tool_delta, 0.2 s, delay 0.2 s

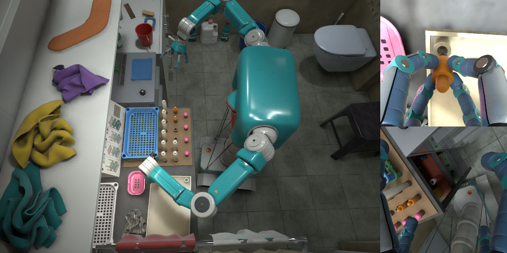R -75 1088 915, -34 92 -18, 92 37 13, 126, tips 0 -75 122, 58 0 123, 0 77 121, -58 0 123. L -163 1244 283, -1 100 0, 68 1 73, 17, tips 0 15 123, 17 0 123, 0 -15 123, -14 0 123. Base. Camera 1316, 1 91 42, 100 -1 0

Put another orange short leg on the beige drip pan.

R500500500t500500500i499500500m500500500r500500500 L502501518499501500485t500492496i488502494m501511494r509502496 B500500500
